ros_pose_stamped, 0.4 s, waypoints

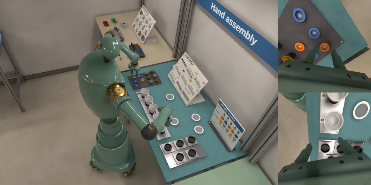R 330 -358 154, -1 0 -100, 96 30 -1, 85. L 353 376 49, 1 0 -100, -55 84 0, 47. Base. Camera -170 -1174 1547, 24 64 -73, 94 -33 2
right_pose: {position: {x: 0.3297, y: -0.3575, z: 0.1545}, orientation: {x: -0.594, y: -0.805, z: 0.002, w: 0.004}}
right_gripper: {position: 0.0849}
left_pose: {position: {x: 0.3526, y: 0.3763, z: 0.0491}, orientation: {x: -0.287, y: 0.958, z: 0.001, w: 0.004}}
left_gripper: {position: 0.0471}
base: {forward: 0.0000, left: 0.0000, turn_left: 0.000}

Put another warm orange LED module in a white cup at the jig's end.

right_pose: {position: {x: 0.3297, y: -0.3575, z: 0.1545}, orientation: {x: -0.594, y: -0.805, z: 0.003, w: 0.004}}
left_pose: {position: {x: 0.3541, y: 0.3756, z: 0.0232}, orientation: {x: -0.286, y: 0.958, z: 0.001, w: 0.004}}
